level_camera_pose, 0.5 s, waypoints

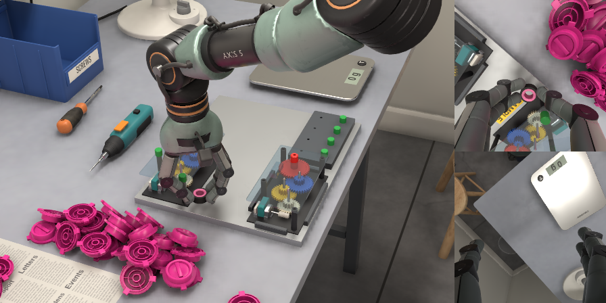R 213 519 1384, 0 100 0, -83 0 -55, 126, tips 0 -75 146, 12 74 147, -12 74 147. L -69 690 844, 4 100 1, -96 4 -26, 18, tips 0 17 145, 12 -15 146, -12 -20 147. Base. Camera 735, -2 59 81, 100 4 0
R553630596500600500417500445126t500500500i500500500m500500500 L483672461504600501404504474018t500500500i500500500m500500500 B500500500

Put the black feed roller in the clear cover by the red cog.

L501659466504600500400504493003t500497499m500505499
